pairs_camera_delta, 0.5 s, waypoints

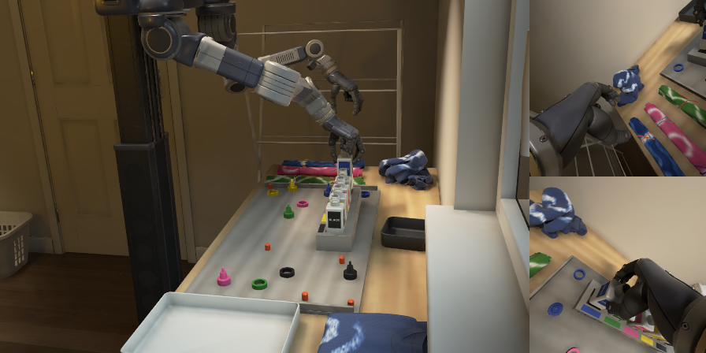R 244 -52 1755, 5 95 32, 98 2 -21, 39, tips 16 18 124, 24 72 125, 6 71 125, -10 43 55, -22 42 51. L 282 -230 2051, 5 95 31, -88 -10 46, 60, tips 15 -9 124, 24 -84 125, 7 -84 125, -10 -40 66, -22 -39 60. Base. Camera 674, -5 -95 -32

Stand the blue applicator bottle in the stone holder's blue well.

R: position x=+2 y=+23 z=+8 rotation rx=-0.1 ry=-0.5 rz=-0.1 grip=-14 thumb thumb_x=+1 thumb_y=+18 thumb_z=-3 index index_x=-1 index_y=-9 index_z=-2 middle middle_x=+0 middle_y=-9 middle_z=-3 ring ring_x=+0 ring_y=-1 ring_z=+0 little little_x=+1 little_y=-1 little_z=+0 | L: position x=+0 y=+0 z=+0 grip=+1 thumb thumb_x=+0 thumb_y=+0 thumb_z=+0 index index_x=+0 index_y=+0 index_z=+0 middle middle_x=+0 middle_y=+0 middle_z=+0 ring ring_x=+0 ring_y=+0 ring_z=+0 little little_x=+0 little_y=+0 little_z=+0
